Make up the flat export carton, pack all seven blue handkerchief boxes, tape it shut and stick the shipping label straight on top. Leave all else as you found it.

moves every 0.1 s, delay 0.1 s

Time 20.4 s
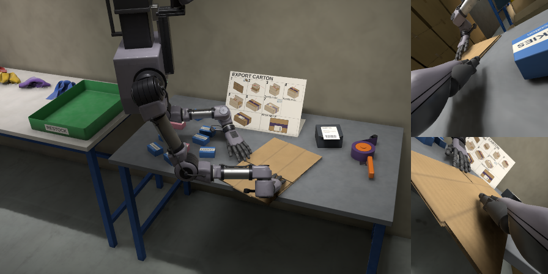C533 R551827626509597524531474591030t555604574i530643597m505654601r480644598l456620588e466764600 L517828702510597477464525590028t555396574i530361601m505346600r480355597l456378585e429768727

Ri500498502 Li500497496
Lm500511511r500503504
Ri500499501m500492509 Li500499499
R497506500i500498501 L492506500m500511512
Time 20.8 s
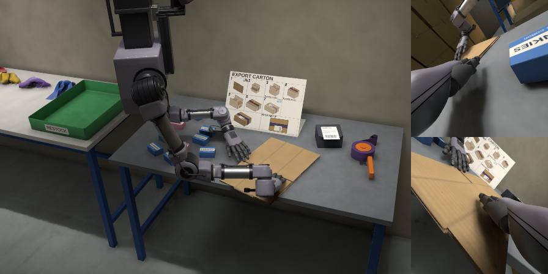C533 R552827626509597524532474591029t555604574i530643597m505654601r480644598l456620588e466764601 L516827701510597477463525590030t555396574i530357597m505346601r480355598l456378585e427768726

R496500500m500491509 L492500500r501504504
R496491500 L493491500
R496480500i500500501m500492508r500498501 L497478501m500509509
R497470499i500502499r500502498 L505467502m500509509r500500499
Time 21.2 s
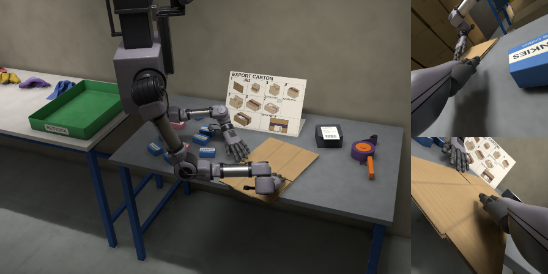C533 R551825626508597522532477592026t555604574i530641599m505649606r480642601l456620588e465764602 L515825701509597478464523590027t555396574i530357597m505351607r480359601l456378585e426768726

R497470498m500502498r500503497 L519465504502502501500m500501500r500497497
R495478496i500501499m500507493 L531473505m500493492r500497496
R491487495m500507493 L542483507m500490490
R489492495 L548492509r500499499
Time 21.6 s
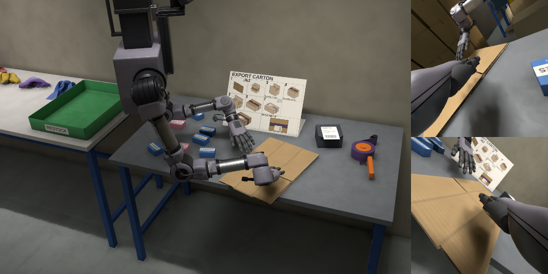C533 R549814625507598520533479592028t555604574i530643598m505651605r480644598l456620588e462765601 L523812703507598480466521592027t555396574i530357597m505352607r480356598l456378585e432769727

R488496495m500502498 L551497510m500497497
R488497495 L550499511m500499498
R488499495 L548501511m500500499
R489503496 L544505511
